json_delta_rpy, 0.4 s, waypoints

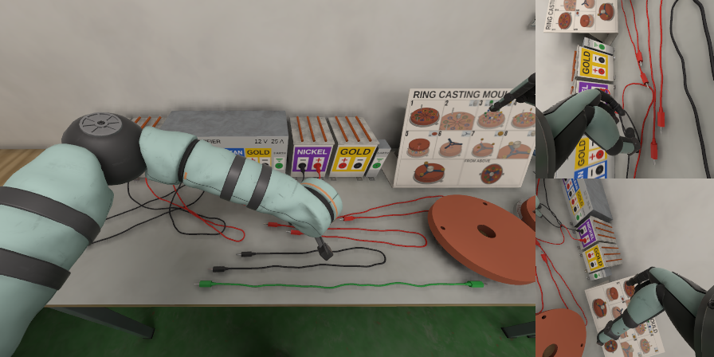R 471 -410 343, 11 -27 -96, 93 36 0, 61, tips 13 -11 103, 13 89 104, 5 37 63. L 478 -76 76, 22 37 -90, -75 66 9, 15, tips 14 -20 90, 14 -59 92, 5 -37 62. Base. Head 0 34. Camera 183 -2 508, 70 0 -72, 0 -100 0

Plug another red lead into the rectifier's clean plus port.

{"right": {"position": {"x": 0.7, "y": -0.5, "z": -0.8}, "rotation": {"roll": 0.0, "pitch": -0.2, "yaw": 0.0}, "thumb": {"thumb_x": -0.3, "thumb_y": 0.3, "thumb_z": 0.1}, "index": {"index_x": 0.4, "index_y": 0.2, "index_z": 0.3}, "middle": {"middle_x": -0.2, "middle_y": -0.4, "middle_z": 0.7}}, "left": {"position": {"x": -8.0, "y": -6.0, "z": -18.0}, "rotation": {"roll": -1.0, "pitch": -4.2, "yaw": 25.5}, "grip": 0.18, "thumb": {"thumb_x": -0.1, "thumb_y": 0.3, "thumb_z": 0.0}, "index": {"index_x": 0.0, "index_y": 0.1, "index_z": -0.1}, "middle": {"middle_x": 0.0, "middle_y": -0.1, "middle_z": -0.5}}}
